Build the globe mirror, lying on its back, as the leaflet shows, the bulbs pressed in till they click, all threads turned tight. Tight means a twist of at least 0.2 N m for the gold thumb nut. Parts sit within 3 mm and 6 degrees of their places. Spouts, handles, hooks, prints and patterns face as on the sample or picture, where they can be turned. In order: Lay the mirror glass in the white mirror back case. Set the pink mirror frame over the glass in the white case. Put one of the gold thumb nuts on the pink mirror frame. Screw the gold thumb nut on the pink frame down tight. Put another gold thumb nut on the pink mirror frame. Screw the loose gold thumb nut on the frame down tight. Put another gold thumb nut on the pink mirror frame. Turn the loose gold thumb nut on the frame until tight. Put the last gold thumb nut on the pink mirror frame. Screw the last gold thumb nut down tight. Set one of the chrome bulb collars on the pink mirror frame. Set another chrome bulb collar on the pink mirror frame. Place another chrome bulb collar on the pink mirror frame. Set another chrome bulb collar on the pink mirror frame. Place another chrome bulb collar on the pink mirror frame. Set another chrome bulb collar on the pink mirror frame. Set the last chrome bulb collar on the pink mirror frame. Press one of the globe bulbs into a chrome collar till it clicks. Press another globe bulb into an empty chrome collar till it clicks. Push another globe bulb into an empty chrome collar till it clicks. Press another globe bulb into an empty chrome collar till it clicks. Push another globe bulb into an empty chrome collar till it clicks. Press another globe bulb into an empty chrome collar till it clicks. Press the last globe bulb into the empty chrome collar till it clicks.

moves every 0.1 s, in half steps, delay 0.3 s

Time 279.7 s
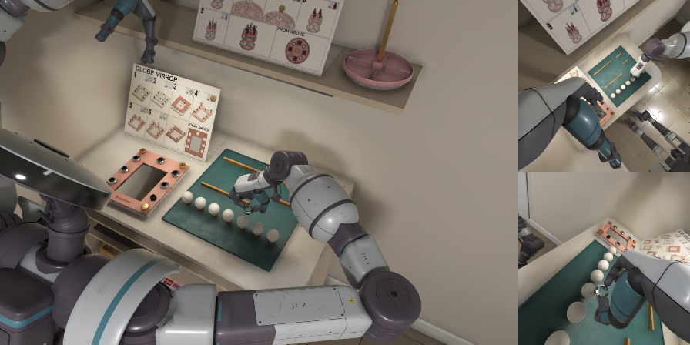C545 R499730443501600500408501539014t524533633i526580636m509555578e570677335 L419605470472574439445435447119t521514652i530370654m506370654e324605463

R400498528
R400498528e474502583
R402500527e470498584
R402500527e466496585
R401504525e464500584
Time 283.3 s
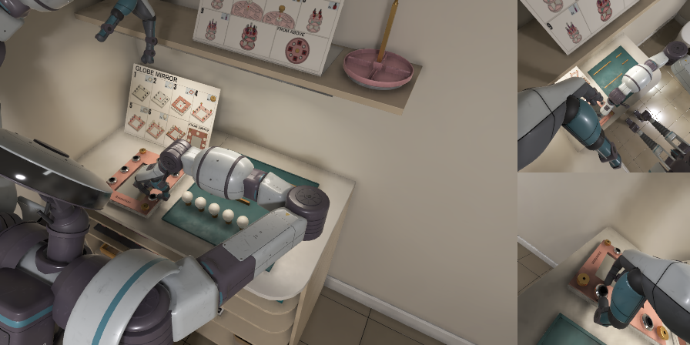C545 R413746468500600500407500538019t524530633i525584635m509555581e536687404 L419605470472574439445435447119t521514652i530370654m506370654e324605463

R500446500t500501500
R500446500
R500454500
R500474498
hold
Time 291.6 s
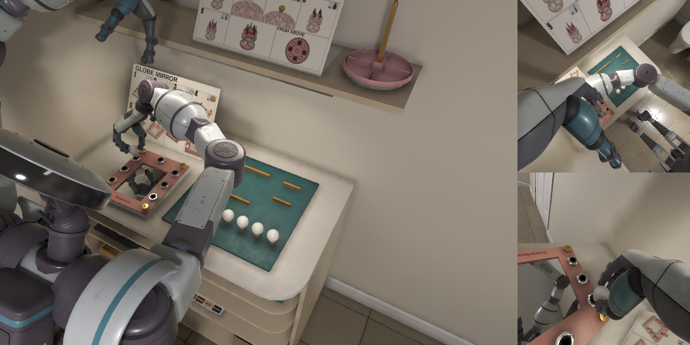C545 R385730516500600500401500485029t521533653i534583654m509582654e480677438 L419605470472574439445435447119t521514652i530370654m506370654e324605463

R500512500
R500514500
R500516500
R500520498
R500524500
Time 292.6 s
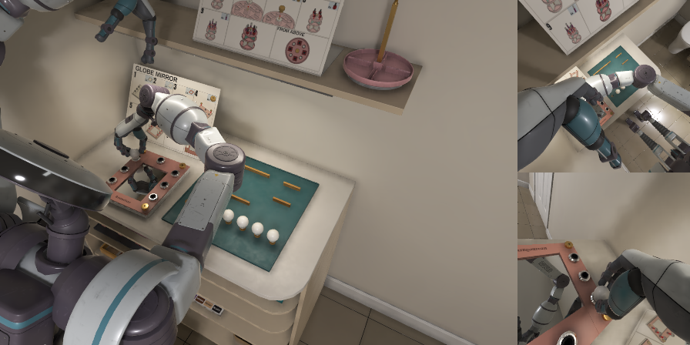C545 R385734516499600501401500485029t521533653i533583654m508581653e480679438 L419605470472574439445435447119t521514652i530370654m506370654e324605463

R500520500
R500512500t502525493i499488497m500490497
R498506500t501508498i500496499m500496499
R498500500t500499500i499500500m500500499
Ri499501500m500501500
R500500500t499500500
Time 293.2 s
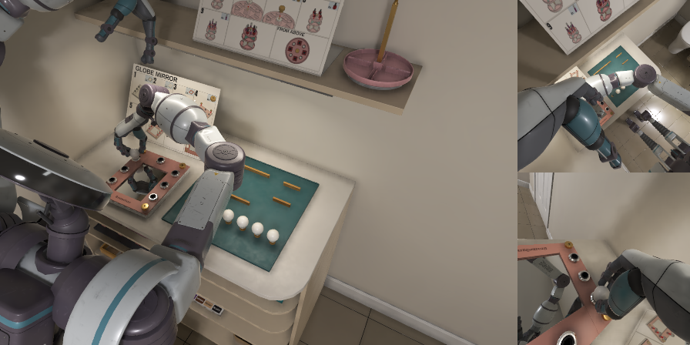C545 R385734516500600501401500485029t521533653i534583654m508581653e480679438 L419605470472574439445435447119t521514652i530370654m506370654e324605463

Ri500501500m500501500
R500498500t500498500i500503500m500503500
R500488500t500493500i500508500m500508500
R501474498t500489500i500510500m500511501
R512464489t500492500m501509501
R526460479t500497500i500503500e541474490
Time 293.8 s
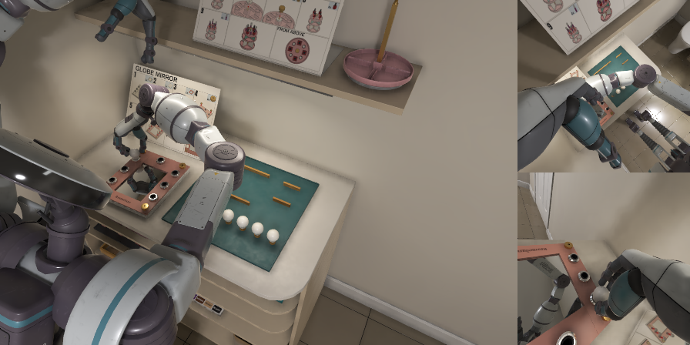C545 R385734516500600500401500485035t521529653i533586654m508583653e480679438 L419605470472574439445435447119t521514652i530370654m506370654e324605463

R550468462
R571480447
R582492435498498500500e601502459
R585498430e602500453
R585500430498498500500e600502447
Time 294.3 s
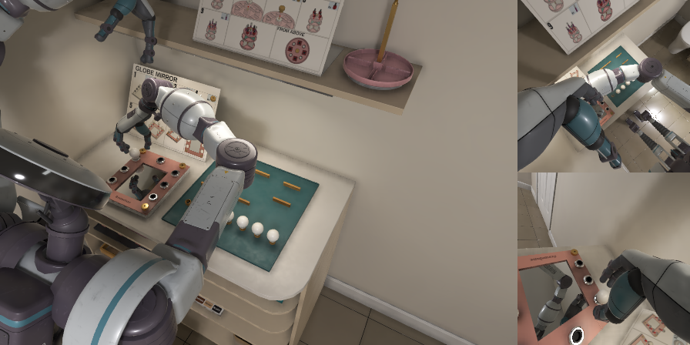C545 R392725510500600501401500485054t521521653i533595654m509595654e489674436 L419605470472574439445435447119t521514652i530370654m506370654e324605463

R585502430e595506444
R585504430498498500500e592506439
R587504430e587506436
R587504430e583506431
R587506430e577506431
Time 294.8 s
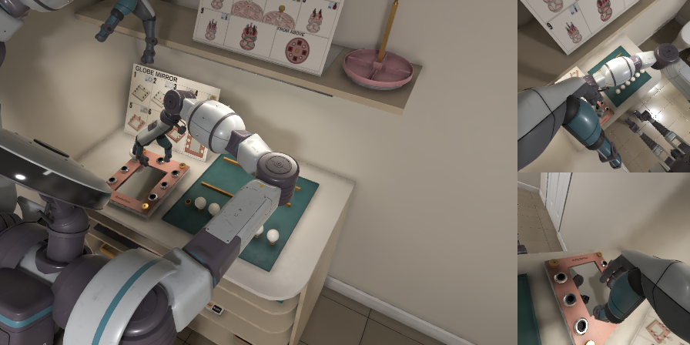C545 R415724492500600501401500483054t521521653i533595654m509595654e516674422 L419605470472574439445435447119t521514652i530370654m506370654e324605463

R585508430498498499500e572506428
R585510430e567508425
R580510434498498500500e563506424
R575512439e554506428
R564514451498498499500e542508440
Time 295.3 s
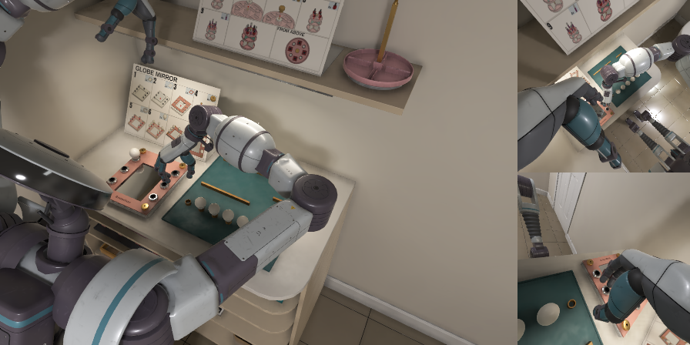C545 R438726473500600501402500482054t521521653i533595654m509595654e539676403 L419605470472574439445435447119t521514652i530370654m506370654e324605463

R550514460498498499500e533506450
R530518474
R517516487
R507512494
hold
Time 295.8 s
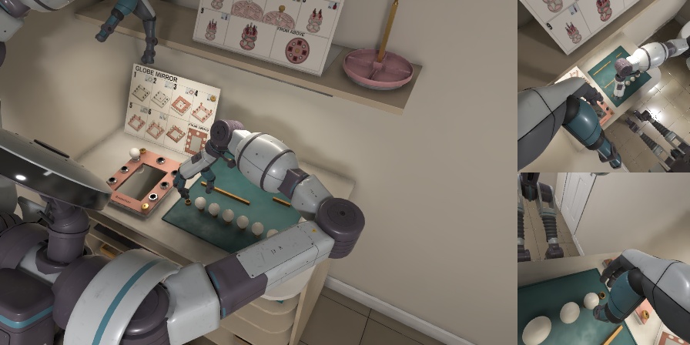C545 R455729459500600501402500481054t521521653i533595654m509595654e552678385 L419605470472574439445435447119t521514652i530370654m506370654e324605463

R500500500
hold
R500502500
R499508502
R497516505
R497524505
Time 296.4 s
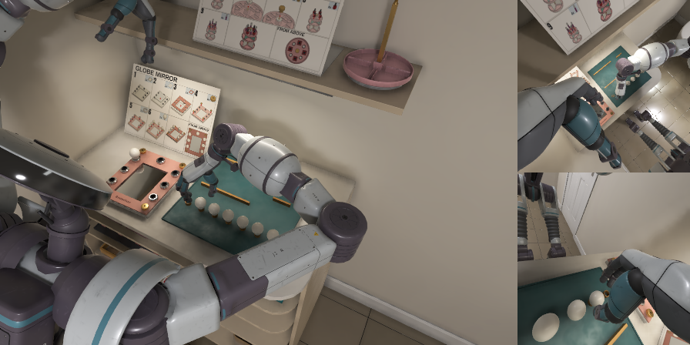C545 R456731457500600500402500481054t521521653i533595654m509595654e554679383 L419605470472574439445435447119t521514652i530370654m506370654e324605463

R499528504
R500526502
R500520500t500503500i500499500m500498500
R500512500t500507500i500495500m500495500e497502503
R500506500t500510500i500492500m500492500e499496502
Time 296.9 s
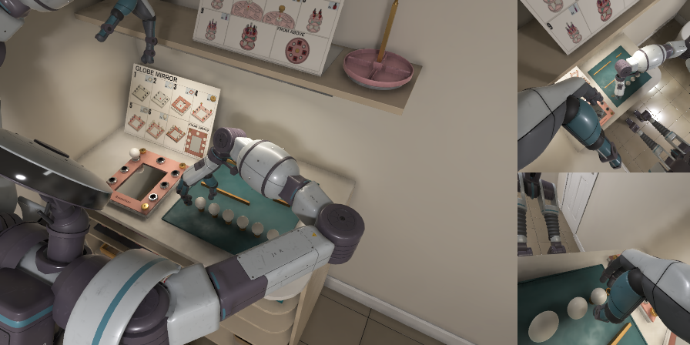C545 R456736458500600500402500481054t521521653i533595654m509595654e553681383 L419605470472574439445435447119t521514652i530370654m506370654e324605463

R500502500t500511500i500490500m500490500
R500502500t500511500i500490500m500489500
Rt500503500i500494500m500495500
Ri500500499m500500499
R500502500t501508497i500498499m500498498
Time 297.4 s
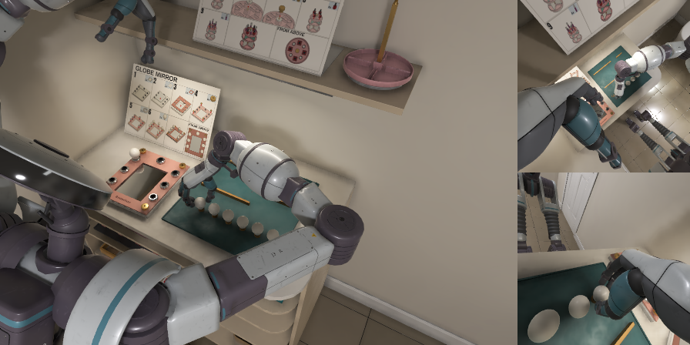C545 R456739458500600500402500481034t521531653i533586655m509585655e553682383 L419605470472574439445435447119t521514652i530370654m506370654e324605463

Rt502514496i499496499m499496498
Rt502514496i499494499m499494498
Ri499492498m500493498
R500498500
R500492500
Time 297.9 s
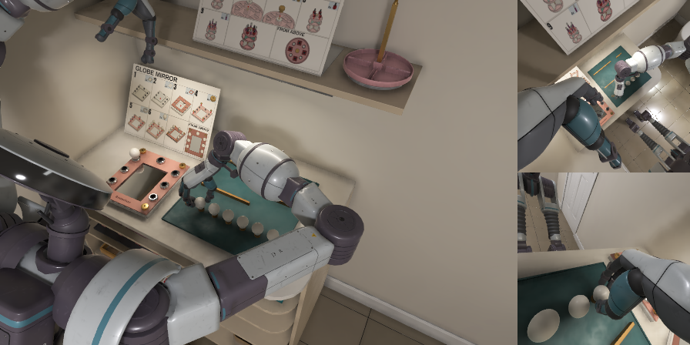C545 R456739459500600500402500481031t522534653i534586655m509584654e553682383 L419605470472574439445435447119t521514652i530370654m506370654e324605463

R500482500t501512498
R496468501
R487456507
R462460520e477478539
R437472535498498500500e460480562
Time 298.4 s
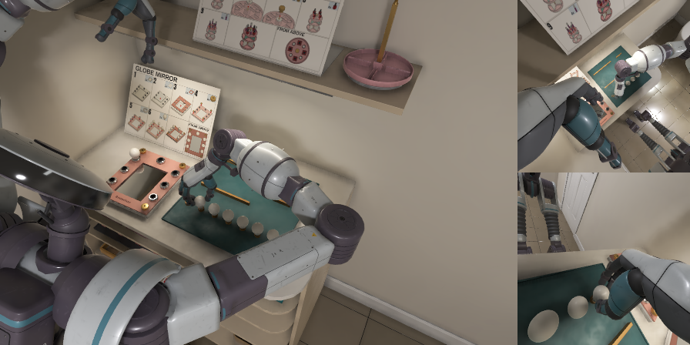C545 R456736459500600500402500481031t522533653i534585654m509583654e553682383 L419605470472574439445435447119t521514652i530370654m506370654e324605463

R417480546e447486576
R406486551500500500500e438492580
R402490552e432494580
R404490552e430494574
R404490552e425496571
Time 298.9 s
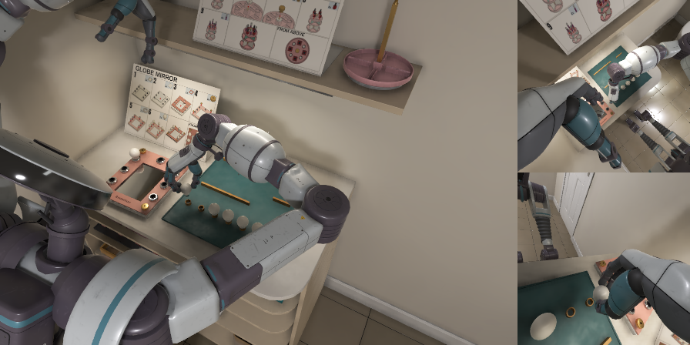C545 R441727467500600499402500480031t522533653i534585654m509583654e545677395 L419605470472574439445435447119t521514652i530370654m506370654e324605463

R402494552e419496570
R400496555e416492567
R402496554e415494561
R402496552e408496559
R404498552e406498553
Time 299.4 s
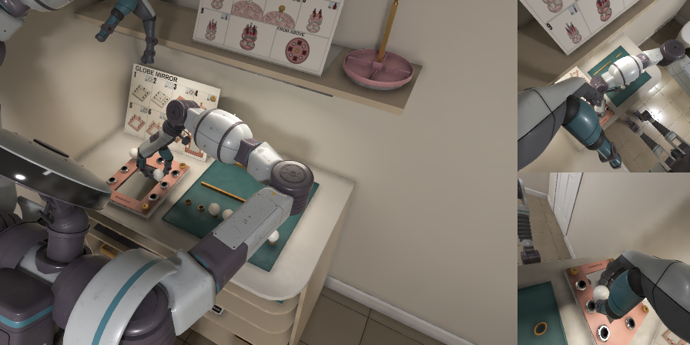C545 R414725481500600499402500480031t522533653i534585654m509583654e525675416 L419605470472574439445435447119t521514652i530370654m506370654e324605463

R407500549e409498546
R415504547e415500538
R429508539t500513497i499493499m500495499e424502532
R446510530e438504524
R464514522
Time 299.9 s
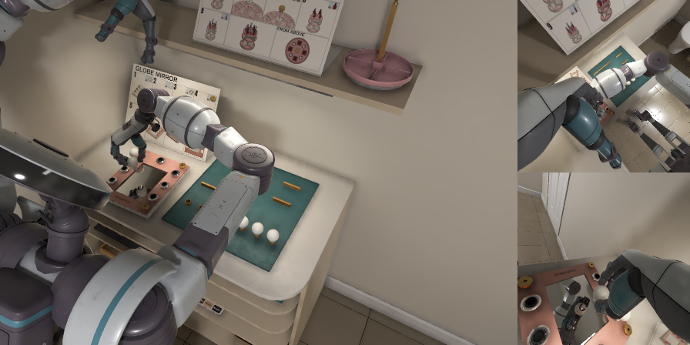C545 R389725495500600499402500480031t522533653i534585654m509583654e500674431 L419605470472574439445435447119t521514652i530370654m506370654e324604463

R480516511
R493510504
R498504500
hold
hold
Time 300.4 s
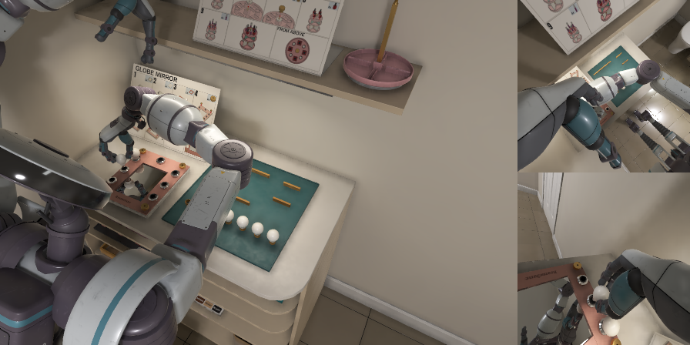C545 R377728501500600499402500480031t521533653i534585655m509583654e486676437 L419605470472574439445435447119t521514652i530370654m506370654e324605463

R500504502t502516496i499492498m499493497
R500506502502498500500t503527491i498486496m499488495
R500510502t504531489i498484495m499486494
R500512500500500500500t504532489i498483495m499485494
R500514500
R500514500
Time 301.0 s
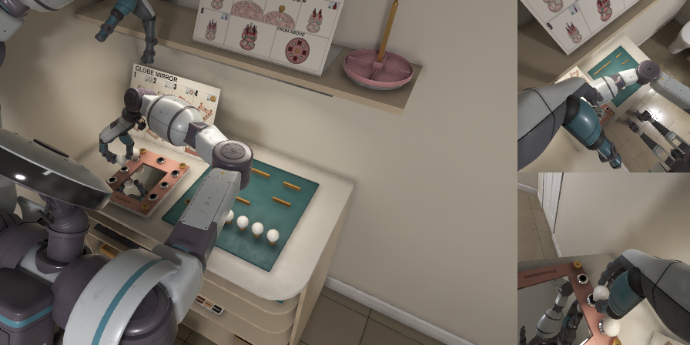C545 R377729501500600500402500480030t521534653i534585654m509583654e485676437 L419605470472574439445435447119t521514652i530370654m506370654e324605463

R500514500i497482495m500486495
R500512500
R500514500
R498516500
R500516500e498502500
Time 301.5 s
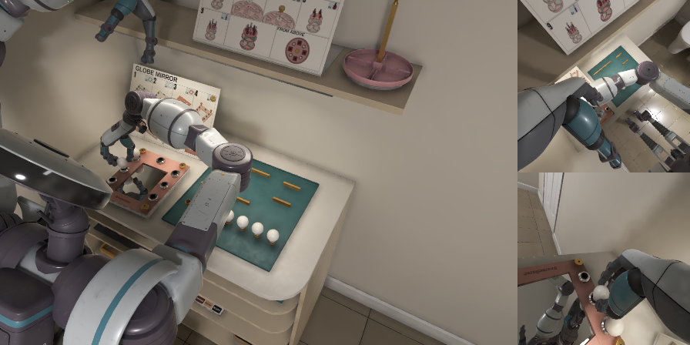C545 R377733501500600500402500480028t521534653i534585654m508582654e485679437 L419605470472574439445435447119t521514652i530370654m506370654e324605463

R500522500e500502500
R500524500
R500528502i498484496m500486495
R500530502
hold
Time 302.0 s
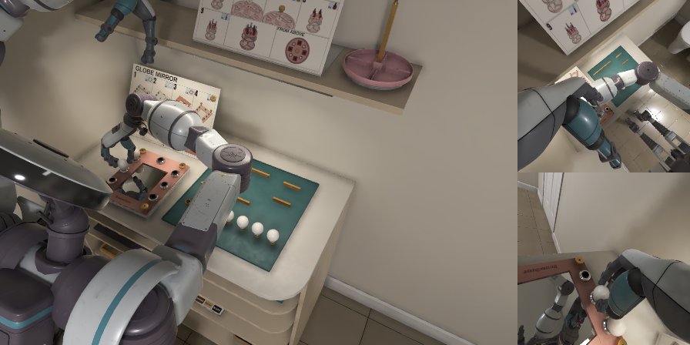C545 R377734501499600501402500480029t521534653i534584654m508581653e485679436 L419605470472574439445435447119t521514652i530370654m506370654e324605463

R500522500
R500514500
R500506500
R500500500
R500498500
hold
